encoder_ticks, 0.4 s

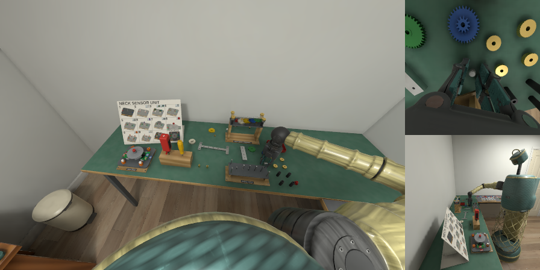R joints 114 108 50 124 -106 -81 -89, 408 -597 19, -1 0 -100, -95 -32 1, 25. Torso joints 672. Base. Head -24 44. Camera 125 -35 724, 66 -30 -69, -41 -91 0
3344,3278,2616,3461,845,1129,1039,25,672,0,0,2048,1770,2547

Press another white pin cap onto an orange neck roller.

3345,3277,2615,3461,846,1129,1040,0,672,0,0,2048,1771,2547
